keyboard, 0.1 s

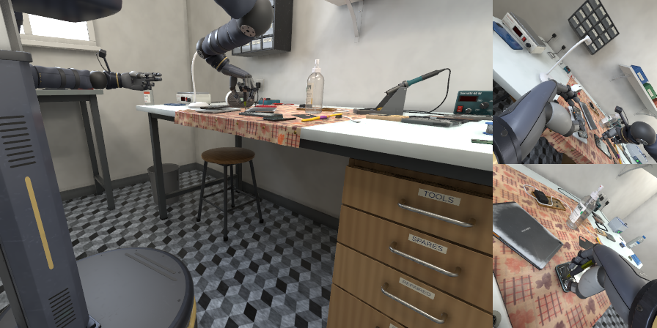R -8 39 985, 15 99 1, 99 -15 -2, 22, tips 15 28 124, 24 65 125, 6 65 125, -10 40 66, -21 39 59. L -383 -48 1110, 97 0 -24, -24 0 -97, 35, tips 15 -22 124, 24 -72 125, 6 -72 125, -10 -40 66, -22 -39 59. Base. Camera 856, 0 29 96, 100 0 0

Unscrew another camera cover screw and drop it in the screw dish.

R> x7 L> x1
